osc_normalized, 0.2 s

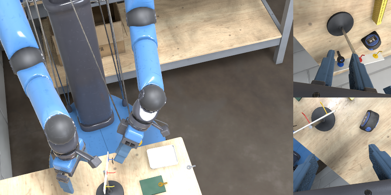R 594 -161 222, 0 0 -100, 78 -62 0, 94. L 545 -19 157, 15 -56 -81, 84 -35 40, 29. Camera 1313 -137 1433, -59 17 -79, 34 94 -6

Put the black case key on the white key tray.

[0.000, 0.000, 0.000, 0.000, 0.000, 0.000, -1.00, 0.007, -0.044, -0.057, -0.010, -0.008, -0.001, 0.45]
